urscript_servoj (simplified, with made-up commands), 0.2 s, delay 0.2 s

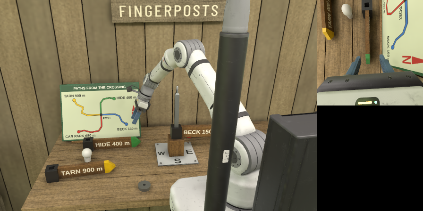R joints -18 49 78 32 49 87, 670 296 158, -1 42 -91, 100 1 -1, 52. Torso joints 495. Base. Camera -523 367 752, 90 -15 -40, -17 -99 0
servoj([-0.3180, 0.8628, 1.3684, 0.5652, 0.8595, 1.5170])
rq_move(135)
set_torso([0.495])
set_base([0.000, 0.000, 0.0000])

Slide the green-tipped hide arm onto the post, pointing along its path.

servoj([-0.4784, 0.9977, 1.1832, 0.5497, 0.8166, 1.7278])
set_base([0.000, 0.000, 0.0004])
